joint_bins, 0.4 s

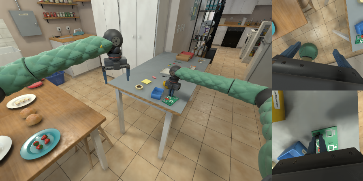R joints 71 64 -76 89 81 -86 88, 809 -539 24, 0 0 -100, -89 -45 0, 11. L joints 90 18 -76 98 -88 104 -99, 722 -102 280, 0 0 -100, 0 -100 0, 110. Torso joints 613. Camera 149 -32 591, 79 -25 -56, -30 -95 0

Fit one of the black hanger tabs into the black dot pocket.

128 127 128 128 127 127 130 20 128 128 128 128 128 128 128 255 128
